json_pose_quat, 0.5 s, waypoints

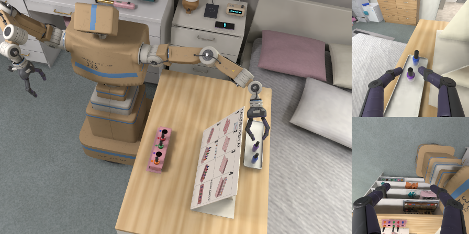R 371 -225 161, -2 26 -97, -100 -1 2, 89, tips 0 -53 146, 0 52 147. L 387 856 103, 75 26 -60, 33 -95 0, 33, tips 0 25 146, 0 -24 147. Base. Camera 1257 553 1404, -57 -6 -82, -19 98 5
{"right": {"position": [0.371, -0.225, 0.161], "rotation": [0.085, -0.704, 0.698, 0.098], "gripper": 0.089, "thumb": [0.000, -0.053, 0.146], "index": [0.000, 0.052, 0.147]}, "left": {"position": [0.387, 0.856, 0.103], "rotation": [0.074, -0.883, -0.148, -0.439], "gripper": 0.033, "thumb": [0.000, 0.025, 0.146], "index": [0.000, -0.024, 0.147]}, "base": [0.000, 0.000, 0.000]}

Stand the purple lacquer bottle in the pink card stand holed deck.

{"right": {"index": [0.000, 0.053, 0.147]}, "left": {"position": [0.396, 0.859, 0.071], "rotation": [0.075, -0.883, -0.148, -0.439], "gripper": 0.017, "thumb": [0.000, 0.017, 0.146], "index": [0.000, -0.015, 0.147]}}
